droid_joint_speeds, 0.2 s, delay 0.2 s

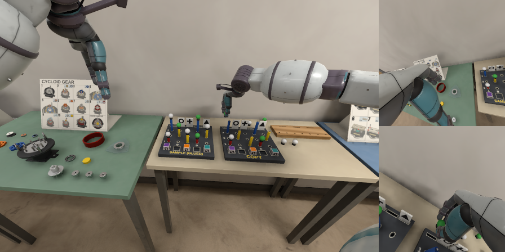R joints -39 104 64 98 60 -63 65, 759 -596 946, 2 0 -100, 83 -56 1, 16, tips 21 39 153, 33 76 155, 9 75 155. L joints 118 19 -54 104 55 -115 65, 717 -41 1208, 0 0 -100, -100 0 0, 119, tips 22 14 152, 30 -130 154, 6 -130 154. Torso joints 380. Base. Camera 229 -44 1349, 71 -42 -56, -50 -86 0

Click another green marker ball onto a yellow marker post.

[0.21, -0.45, -0.02, 0.52, -0.09, -0.26, -0.03, 0.99, 0.000, 0.000, 0.000, 0.000, 0.000, 0.000, 0.000, 0.000, 0.000, 0.00, 0.00, 0.00, 0.00, 0.00, 0.00, 0.00, 0.00, 0.000, 0.000, 0.000, 0.000, 0.000, 0.000, 0.000, 0.000, 0.000, 0.000, 0.000, 0.000, 0.00]
